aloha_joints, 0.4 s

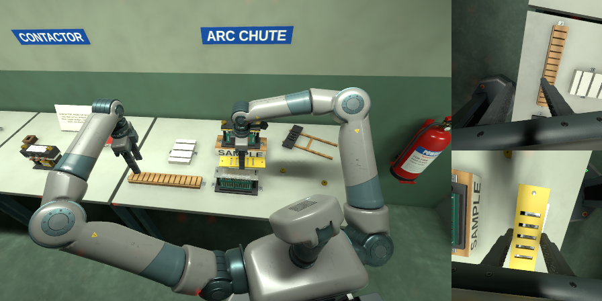R joints 136 6 -111 93 -44 77 -2, 500 62 185, 0 -1 -100, -97 26 0, 58. L joints -17 128 34 89 126 -101 -70, 498 483 277, 0 0 -100, 100 0 0, 60. Torso joints 565. Base. Camera -109 203 923, 68 -8 -73, -18 -98 -6
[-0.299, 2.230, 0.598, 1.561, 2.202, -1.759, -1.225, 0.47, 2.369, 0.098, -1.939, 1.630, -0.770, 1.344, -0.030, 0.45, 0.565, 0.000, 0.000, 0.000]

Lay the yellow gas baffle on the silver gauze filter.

[-0.299, 2.230, 0.598, 1.562, 2.202, -1.758, -1.223, 0.47, 2.356, 0.037, -1.950, 1.626, -0.765, 1.287, 0.055, 0.39, 0.565, 0.000, 0.000, 0.000]
